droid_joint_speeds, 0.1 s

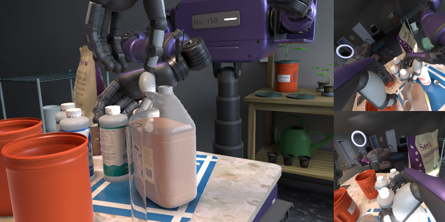R joints 83 -11 -90 66 23 -109 166, 926 103 177, 73 11 -67, 16 -99 1, 98, tips 26 20 217, 37 145 219, 7 144 219, -22 144 213, -48 147 191. L joints 98 18 -65 35 103 -88 -58, 986 246 350, 0 -1 -100, -23 97 -1, 53, tips 26 -42 218, 37 -121 219, 7 -122 219, -22 -123 213, -48 -126 191. Torso joints 415. Camera 1529 767 386, -77 -60 -21, -61 79 -4

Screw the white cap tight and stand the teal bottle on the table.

[0.01, 0.01, 0.01, 0.03, 0.00, -0.02, 0.00, 0.42, 0.000, 0.000, 0.000, 0.000, 0.000, 0.000, 0.000, 0.000, 0.000, 0.000, 0.000, 0.000, 0.000, 0.000, 0.000, 0.00, 0.00, 0.00, 0.00, 0.00, 0.00, 0.00, 0.68, 0.000, 0.000, 0.000, 0.000, 0.000, 0.000, 0.000, 0.000, 0.000, 0.000, 0.000, 0.000, 0.000, 0.000, 0.000, 0.000]
